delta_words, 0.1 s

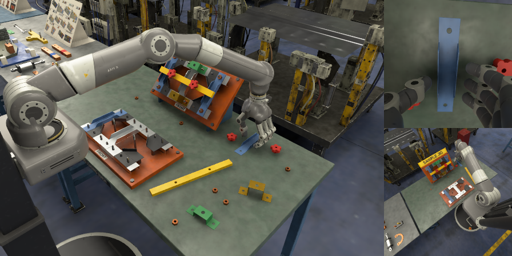R 258 774 978, 3 100 -3, 70 -4 -71, 56, tips 0 -41 176, 30 38 178, 0 39 178, -30 38 179. Base. Camera 812, 1 60 80, 100 -1 0

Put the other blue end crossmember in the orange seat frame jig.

R down 11 tipaway 0 open 1t500500500i500500500m500500500r500500500 B500500500
